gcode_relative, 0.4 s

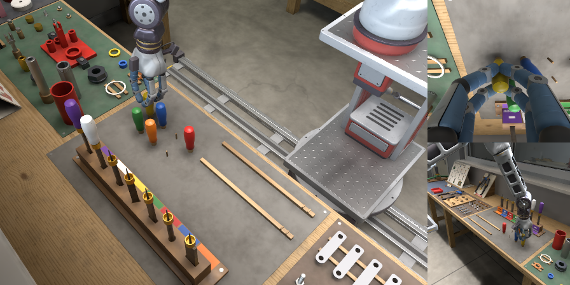R 709 -358 75, 18 0 -98, 0 100 0, 0, tips 18 -6 147, 18 8 147, -18 11 147, -18 -8 147. Camera 1086 286 786, -44 -45 -78, -72 69 0

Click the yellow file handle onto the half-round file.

G91 G1 X0.0 Y0.0 Z0.0 A0.0 B0.0 C0.0 S0.5
M100 (thumb) 0.4 21.6 -13.1
M100 (index) 0.0 -30.0 -18.3
M100 (middle) 0.0 -29.4 -18.5
M100 (ring) 0.0 29.5 -17.8
